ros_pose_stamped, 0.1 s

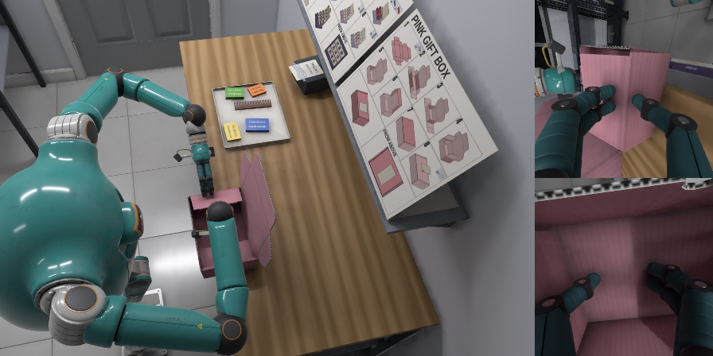R 389 -23 840, 0 1 -100, 3 100 1, 59, tips 0 -39 146, 12 37 146, -12 38 147. L 370 146 903, 2 -82 -57, -2 57 -82, 20, tips 0 19 146, 12 -19 147, -12 -18 147. Base. Camera 335 -531 2120, 16 49 -86, 98 -21 7
right_pose: {position: {x: 0.3889, y: -0.0229, z: 0.8396}, orientation: {x: 0.017, y: 1.000, z: 0.007, w: 0.002}}
right_gripper: {position: 0.0595}
right_thumb: {thumb_x: 0.0000, thumb_y: -0.0391, thumb_z: 0.1458}
right_index: {index_x: 0.0115, index_y: 0.0374, index_z: 0.1464}
right_middle: {middle_x: -0.0115, middle_y: 0.0376, middle_z: 0.1465}
left_pose: {position: {x: 0.3702, y: 0.1456, z: 0.9031}, orientation: {x: -0.013, y: 0.885, z: -0.466, w: 0.004}}
left_gripper: {position: 0.0203}
left_thumb: {thumb_x: 0.0000, thumb_y: 0.0191, thumb_z: 0.1456}
left_index: {index_x: 0.0115, index_y: -0.0186, index_z: 0.1469}
left_middle: {middle_x: -0.0115, middle_y: -0.0180, middle_z: 0.1466}
base: {forward: 0.0000, left: 0.0000, turn_left: 0.000}

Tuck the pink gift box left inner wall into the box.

right_pose: {position: {x: 0.3888, y: -0.0222, z: 0.8255}, orientation: {x: 0.017, y: 0.999, z: 0.027, w: -0.001}}
right_gripper: {position: 0.0442}
right_thumb: {thumb_x: 0.0000, thumb_y: -0.0339, thumb_z: 0.1469}
right_index: {index_x: 0.0115, index_y: 0.0377, index_z: 0.1464}
right_middle: {middle_x: -0.0115, middle_y: 0.0371, middle_z: 0.1468}
left_pose: {position: {x: 0.3709, y: 0.1437, z: 0.8976}, orientation: {x: -0.015, y: 0.922, z: -0.387, w: 0.001}}
left_gripper: {position: 0.0216}
left_thumb: {thumb_x: 0.0000, thumb_y: 0.0191, thumb_z: 0.1448}
left_index: {index_x: 0.0115, index_y: -0.0176, index_z: 0.1469}
left_middle: {middle_x: -0.0115, middle_y: -0.0212, middle_z: 0.1482}
base: {forward: 0.0000, left: -0.0002, turn_left: 0.000}
